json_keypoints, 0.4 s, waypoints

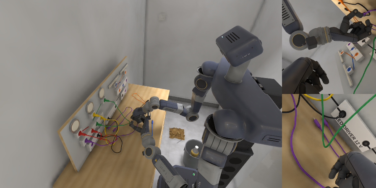R 478 -163 26, 0 -14 -99, 100 5 0, 7, tips 17 31 106, 18 63 108, 6 43 74, -10 40 66, -21 39 60. L 474 4 216, 92 -35 19, 35 94 0, 11, tips 18 -28 107, 17 -65 108, 6 -43 74, -10 -40 66, -21 -39 59. Base. Camera 302 626 878, 16 -79 -59, -98 -21 2
{"right": {"points": [477.6, -145.7, 144.7, 464.5, -163.5, 25.9, 491.8, -162.0, 25.8], "thumb": [17.2, 30.9, 105.8], "index": [17.7, 63.0, 107.6], "middle": [5.8, 43.4, 74.0], "ring": [-10.2, 40.2, 65.7], "little": [-21.1, 38.8, 59.5]}, "left": {"points": [364.3, 45.4, 192.4, 480.0, 18.3, 215.5, 468.9, -11.0, 215.5], "thumb": [17.6, -28.1, 106.6], "index": [17.5, -65.2, 107.7], "middle": [6.3, -43.5, 74.1], "ring": [-10.0, -40.2, 65.9], "little": [-21.4, -39.2, 59.5]}, "base": [0.0, 0.0, 0.000]}

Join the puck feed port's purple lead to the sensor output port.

{"right": {"points": [477.1, -145.8, 112.6, 466.6, -163.4, -6.1, 489.0, -162.1, -6.2], "thumb": [17.2, 35.6, 106.6], "index": [17.9, 57.1, 108.1], "middle": [5.6, 43.5, 74.3], "ring": [-10.1, 40.2, 66.8], "little": [-21.3, 38.9, 58.9]}, "left": {"points": [364.3, 45.4, 192.4, 480.0, 18.4, 215.5, 468.9, -11.0, 215.6], "thumb": [17.6, -27.9, 106.7], "index": [17.3, -65.3, 107.7], "middle": [6.3, -43.5, 74.3], "ring": [-10.1, -40.9, 65.9], "little": [-21.1, -39.2, 59.6]}}
